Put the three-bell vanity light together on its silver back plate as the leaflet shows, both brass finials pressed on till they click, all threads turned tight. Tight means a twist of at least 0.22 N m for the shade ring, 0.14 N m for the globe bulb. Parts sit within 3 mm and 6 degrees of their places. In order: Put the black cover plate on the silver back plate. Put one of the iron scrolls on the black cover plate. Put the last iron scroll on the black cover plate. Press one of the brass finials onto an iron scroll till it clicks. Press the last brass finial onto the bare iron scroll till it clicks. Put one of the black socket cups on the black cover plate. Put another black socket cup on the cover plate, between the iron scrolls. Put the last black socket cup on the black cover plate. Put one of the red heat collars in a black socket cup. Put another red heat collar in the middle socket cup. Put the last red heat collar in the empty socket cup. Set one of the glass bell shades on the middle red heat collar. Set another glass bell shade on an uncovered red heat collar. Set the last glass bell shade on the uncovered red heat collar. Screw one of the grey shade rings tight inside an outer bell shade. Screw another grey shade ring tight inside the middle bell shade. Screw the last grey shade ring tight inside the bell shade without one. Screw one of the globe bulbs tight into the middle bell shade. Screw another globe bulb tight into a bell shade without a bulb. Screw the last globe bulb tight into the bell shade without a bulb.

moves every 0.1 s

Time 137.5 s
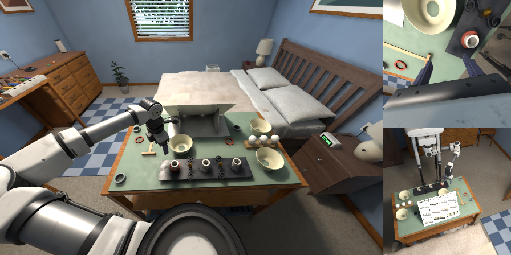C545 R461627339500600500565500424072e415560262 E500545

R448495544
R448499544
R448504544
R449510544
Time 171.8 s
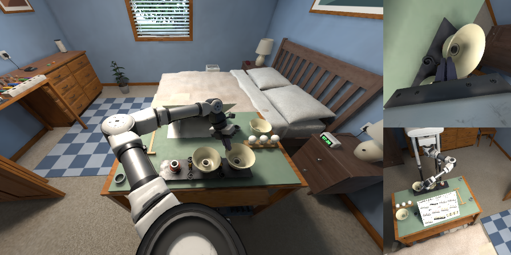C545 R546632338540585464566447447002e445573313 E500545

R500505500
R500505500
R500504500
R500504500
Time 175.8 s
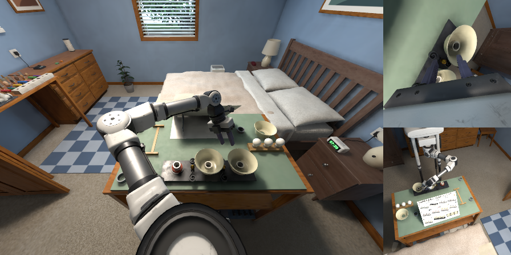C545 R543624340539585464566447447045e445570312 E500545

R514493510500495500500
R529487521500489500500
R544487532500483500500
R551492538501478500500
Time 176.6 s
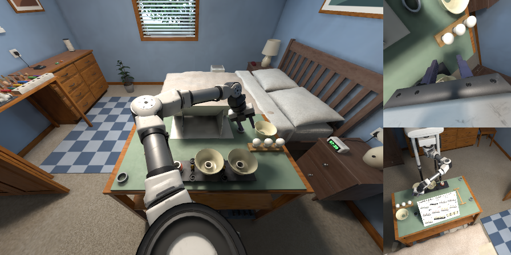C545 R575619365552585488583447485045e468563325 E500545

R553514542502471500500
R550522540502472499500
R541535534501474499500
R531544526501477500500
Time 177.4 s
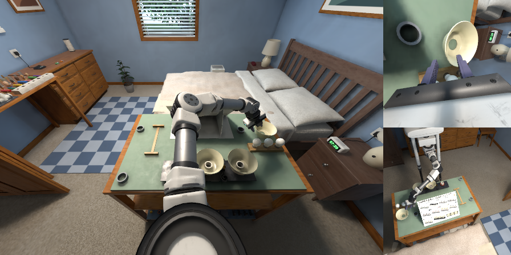C545 R599641386550584518579447530045e496565332 E500545

hold
hold
R503506502
R507512503501500500500
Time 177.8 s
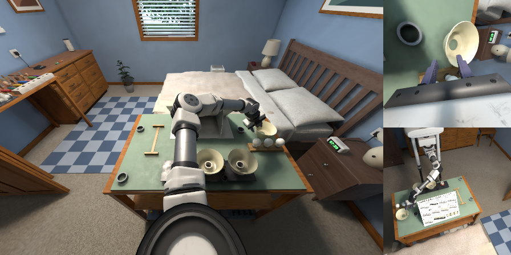C545 R599642386550584519579446530045e496566332 E500545

R511520504
R513523505
R511518504
R506510503
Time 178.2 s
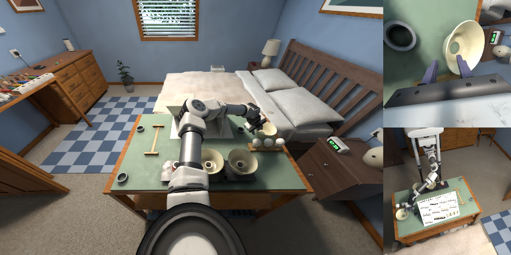C545 R604650388550584519579446529045e502571332 E500545

R502503501
hold
hold
R500500500500500500460
R500500500500500500460
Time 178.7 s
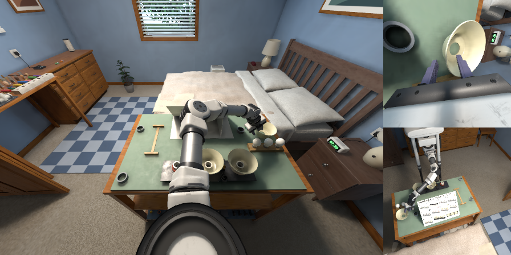C545 R605651388550584519579446529045e503572333 E500545

R500500500500500500460
hold
R500500500500500500470
hold
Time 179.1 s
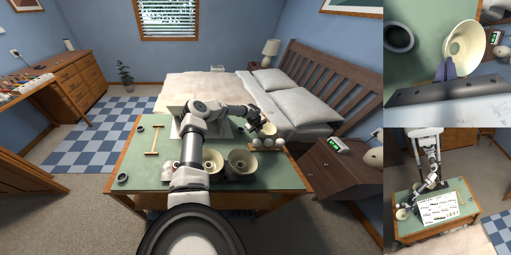C545 R605651388550584519579446529003e503572333 E500545

R499500500
hold
hold
hold
R499489500
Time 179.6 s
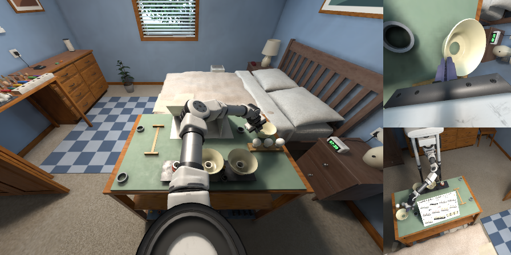C545 R605651388550584519579446529002e503572333 E500545

R499470500
R497449498
R491437495
R483435491
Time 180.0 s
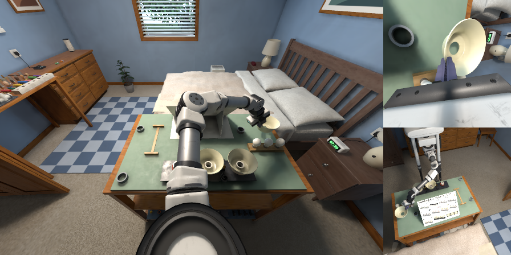C545 R603634387550585519579447529002e499562331 E500545

R474439488
R465447483
R456454479e450478485
R449464475e440494484
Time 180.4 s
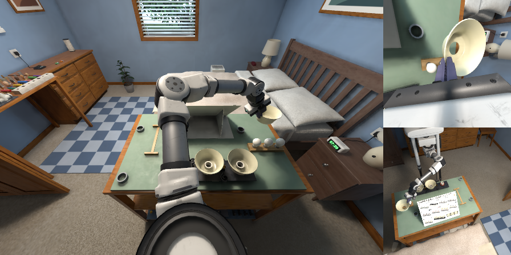C545 R590612380550585520579447529002e483548326 E500545

R444474473e437501481
R441483472e437508478
R440489471e437511473
R439494471
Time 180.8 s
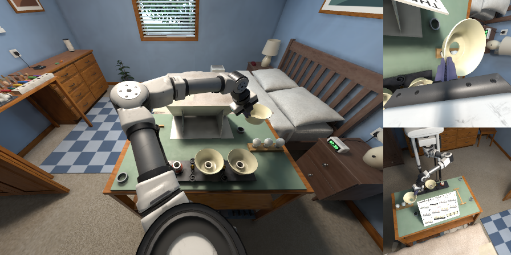C545 R567604369550584520579446529002e458550316 E500545

R439498471
R438499470
R438500470
R438500470
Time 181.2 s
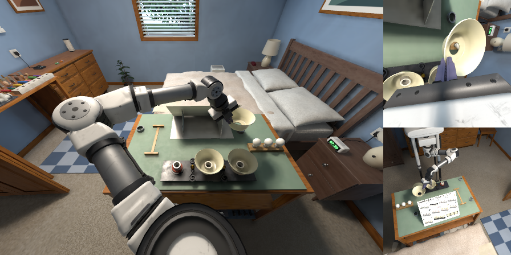C545 R542603356550584520579446529002e436551299 E500545

R439500470
R439500470
R439500470
R438501470e470516433
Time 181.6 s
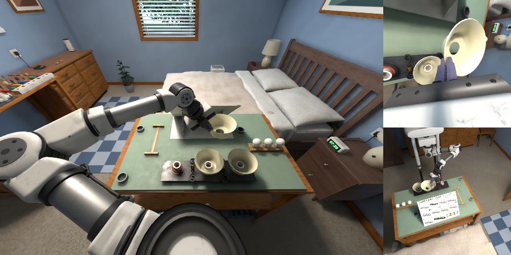C545 R518603344550584520579447529002e420557275 E500545

R438502470
R438505471
R439508471
R441514471
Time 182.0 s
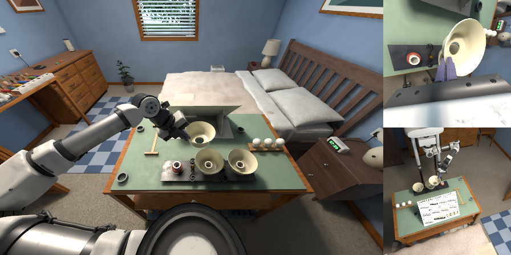C545 R493605332550584519579446529002e412565247 E500545

R442521472
R448531475
R457542479
R470544485
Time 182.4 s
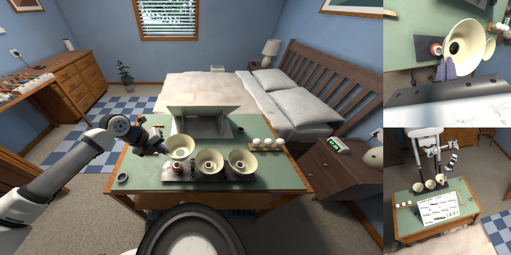C545 R472617321550584519579446529002e412577226 E500545

R484538492
R494525497
R499512499
R500502500
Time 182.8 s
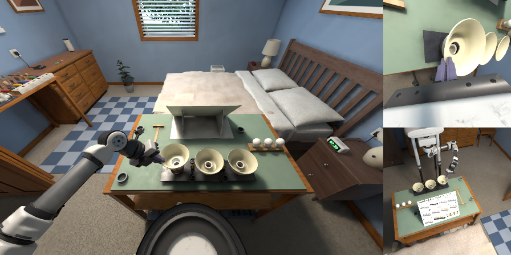C545 R468628319550584519579446529002e413583222 E500545

hold
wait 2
R501500496501500500500
R503500493503500500500
R503500494
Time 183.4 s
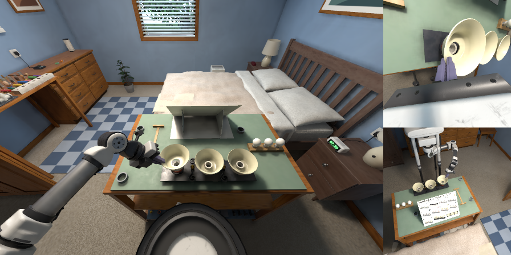C545 R469629317549584521580447529002e414583220 E500545

R502500498501500500500
hold
hold
hold
R499500499
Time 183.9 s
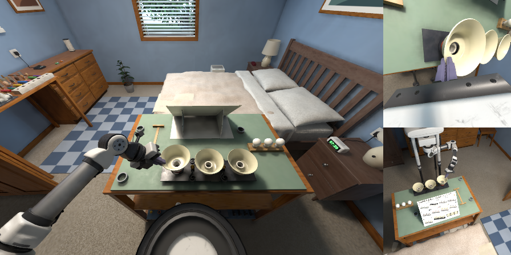C545 R469629317549584521580447528002e414583219 E500545

R499502500
R499504500
R500505500
R500505500
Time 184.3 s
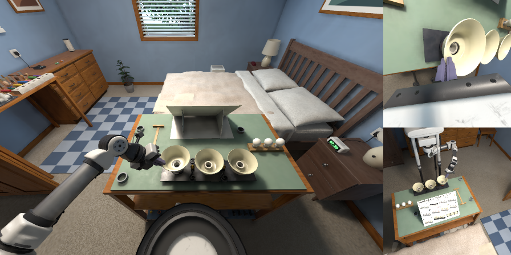C545 R469630317549584521580447528002e414584219 E500545

R500505500
R500504500
R500504500
R500505500
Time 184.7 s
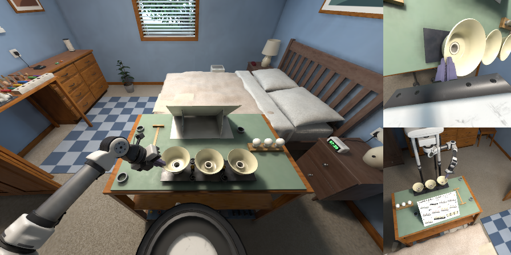C545 R469632317549585521580447528002e414585219 E500545

R500505500
R500505500
R500505500
R500505500
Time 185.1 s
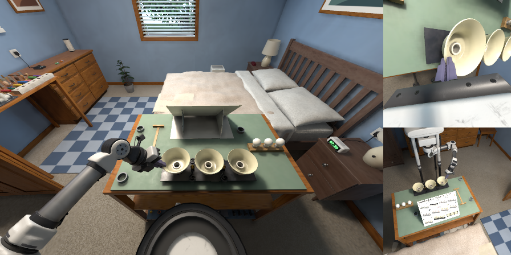C545 R469635317549584521580447528002e414586219 E500545

R500504500
R500504500
R500504500
R500503500
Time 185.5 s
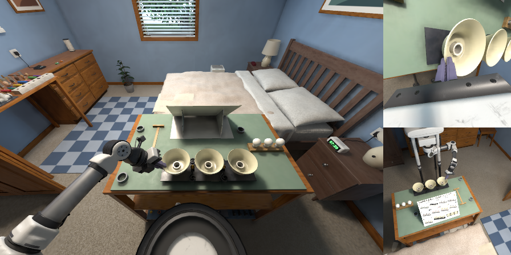C545 R469636317549584521580447528002e414587219 E500545

hold
hold
R500501500500500500540
R500501500500500500540
R500500500500500500540
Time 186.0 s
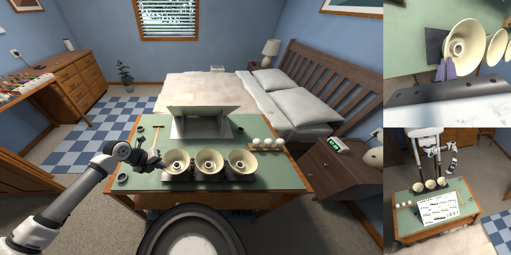C545 R469637317549584521580446528002e414587219 E500545

R500500500500500500540
R500500500500500500540
R500500500500500500536
hold
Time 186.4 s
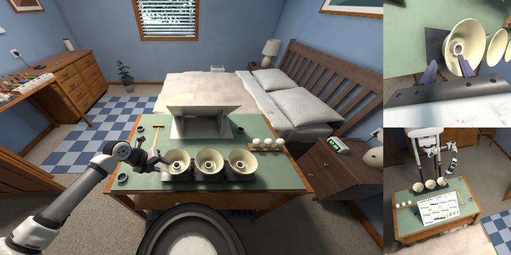C545 R469637317549584521580446528057e414587218 E500545

hold
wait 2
R494493498500498501500
R483480495499496502500
R464476495497487505500
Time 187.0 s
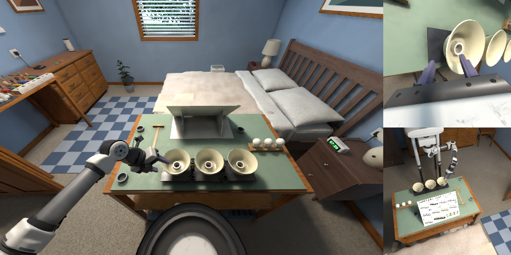C545 R466634316548585522580448530058e415585216 E500545

R445483498494474509500e506471479
R432494500490462512500
R428499501487455513500
R429505500484452512500
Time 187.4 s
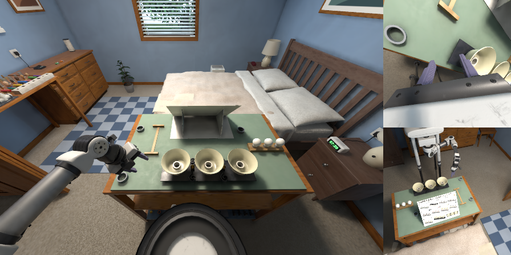C545 R441629315522594527562465570058e417570210 E500545

R433512499483451509500
R441526497482453506500
R452540497482456503500e491495536
R468546497485464502500
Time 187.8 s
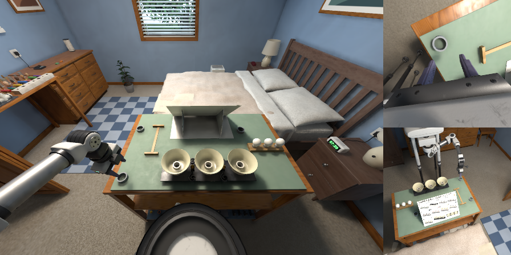C545 R417639314501599510506490599058e415560221 E500545

R484541498490476501500
R495528499495487500500
R500513499498495500500
R500504500
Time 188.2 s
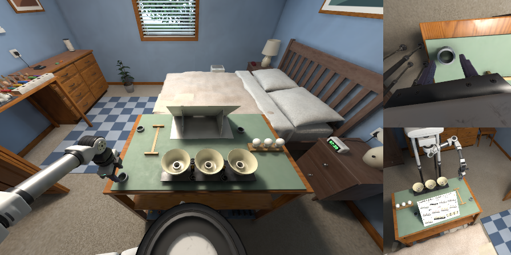C545 R413651313500600500482500598058e413564228 E500545

hold
hold
hold
R501505499
R502510498
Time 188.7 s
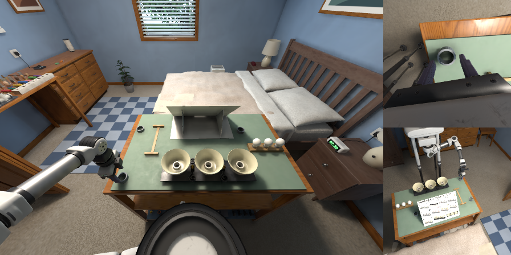C545 R413652313500600500482500598058e413564228 E500545

R502517498
R501519499
R500516500
R500509500
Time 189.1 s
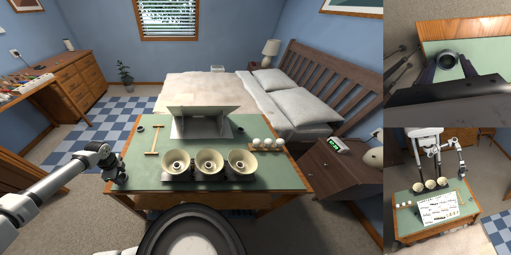C545 R413659313500600500482500598058e412567229 E500545

R500504500
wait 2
R500500500500500500460
R500500500500500500460
R500500500500500500460
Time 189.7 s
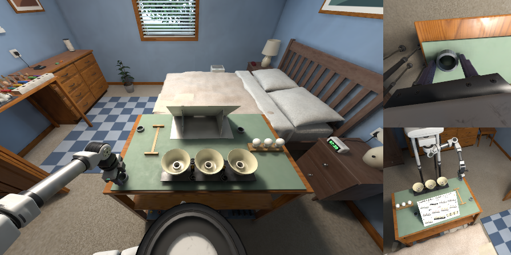C545 R413659313500600500482500598058e412568229 E500545

hold
R500500500499500500460
R500500500499500500490
R500497500500500500490
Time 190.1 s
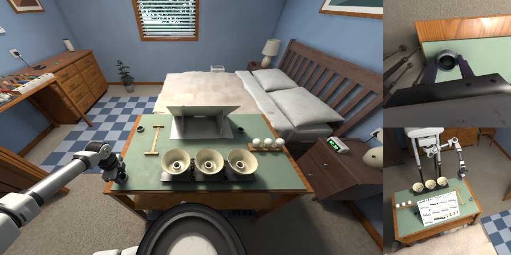C545 R413659313500600500482500598048e412568229 E500545

R501480500500500500490
R503459501
R509443501500499500500
R518438502
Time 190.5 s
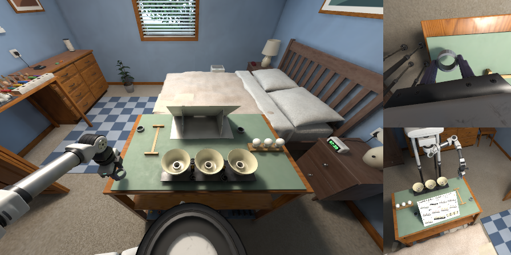C545 R415645313500600500482500598048e414560227 E500545

R530441504
R542449506e505483502
R553462507500499499500e500497506
R561474508e499497516
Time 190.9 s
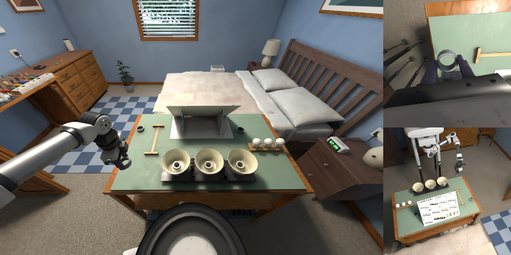C545 R430624315499600500481499598048e416551228 E500545

R566486508499499499500e498496526
R569495509499499500500e494506534
R569502509e495508542
R567508509500499499500
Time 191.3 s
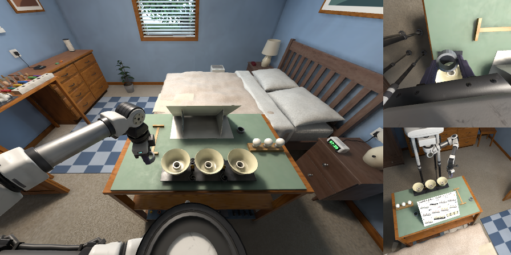C545 R457621319499600500479500598048e415551241 E500545

R564518508500499499500
R558527508
R540532505
R521530503
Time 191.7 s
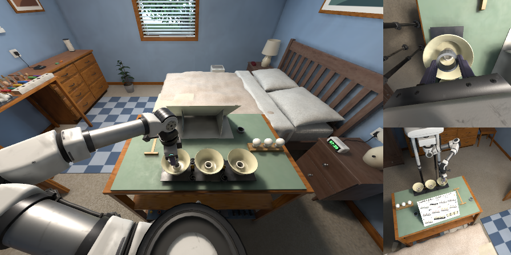C545 R480630322500600500479500598048e417552262 E500545

R507519501
hold
hold
R500500500500499500500
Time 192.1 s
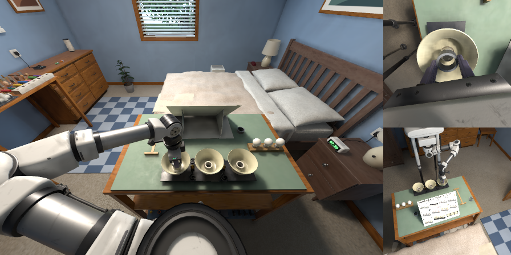C545 R482635323500600500479500598048e417554265 E500545

hold
hold
hold
R498500500
R497501500
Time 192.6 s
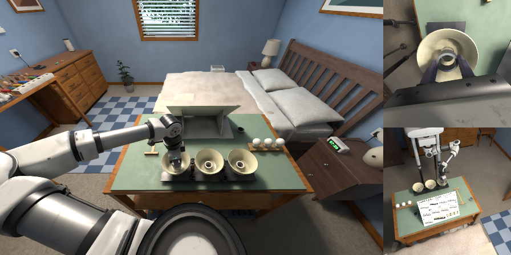C545 R481635323500600500478500598048e417554264 E500545

R496502500
R497503501
R498504501
R499505500
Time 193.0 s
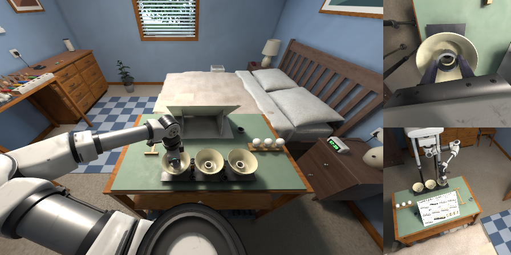C545 R480637323500600500478500597048e417555264 E500545

R500505500
R500506500
R500506500
R500506500
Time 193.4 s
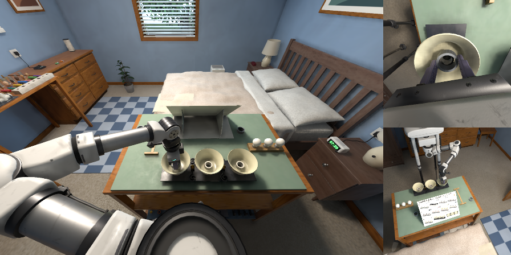C545 R480639323500600500478500598048e416556264 E500545

R500505500
R500506500
R500500500
hold
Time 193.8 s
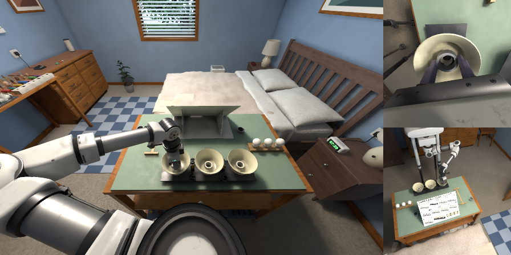C545 R480640323500600500478500598048e416556265 E500545

hold
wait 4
R500499500
R500498500
R501499500
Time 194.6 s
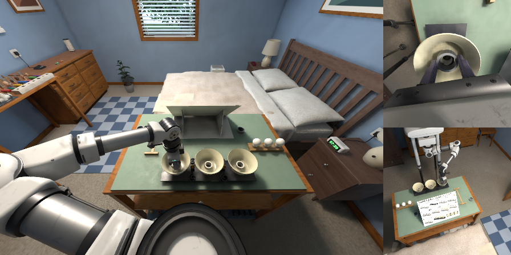C545 R480639323500600500478500598048e416556265 E500545

R502500499
R503500499
R503500500
R502501500
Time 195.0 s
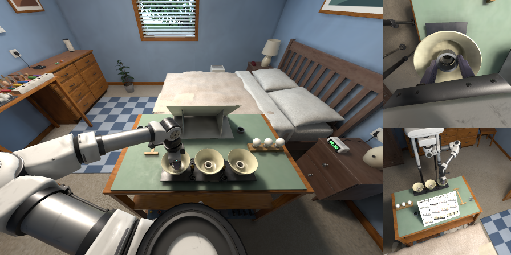C545 R481639323500600500478500597048e417556265 E500545

R501503500
R500505500
R500506500
R500505500
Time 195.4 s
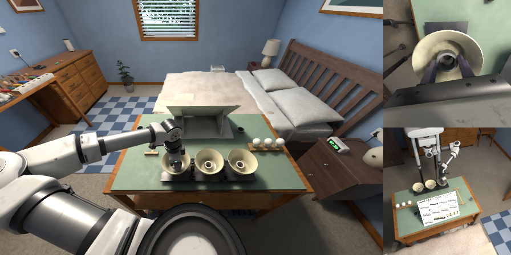C545 R481641323500600500478500598048e417557266 E500545

R500505500
hold
hold
hold
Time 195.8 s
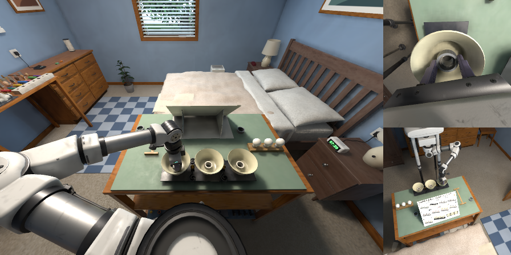C545 R481642323500600500478500598048e417557266 E500545

R500501500500524500500
R500501500500548500500
R500501500500561500500
R500501500500561500500
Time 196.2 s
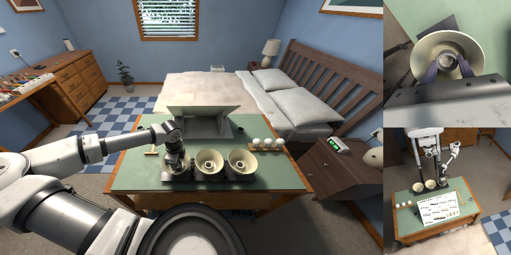C545 R481642323500600500530500595048e416558266 E500545

R500501500500561500500
R500501500500561500500
R500501500500562500500
R500501500500562500500
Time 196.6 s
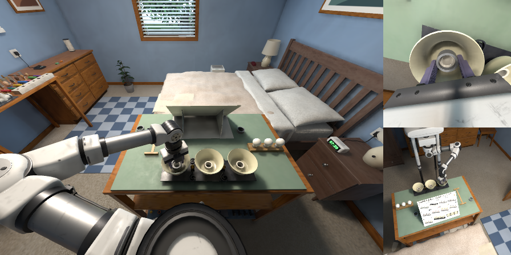C545 R482642323500600500592500539048e416559267 E500545

R500501500500561500500e498507499
R500501500500561500500
R500501500500562500500
R500501500500562500500
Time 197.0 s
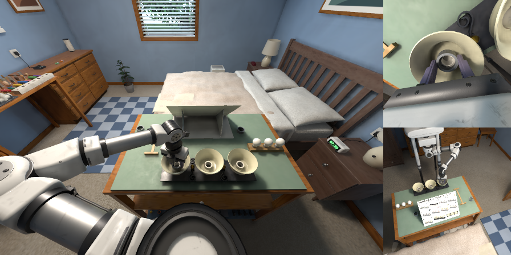C545 R482642323500600500590500455048e416561267 E500545

R500501500500561500500
R500501500500561500500
R500501500500561500500
R500501500500562500500
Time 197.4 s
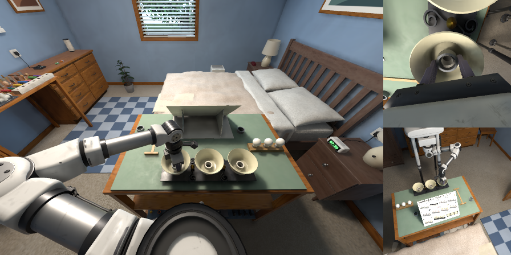C545 R482642323500600500525500403048e416562267 E500545

R500501500500562500500
R499501500500561500500
R499501500500561500500
R499501500500561500500
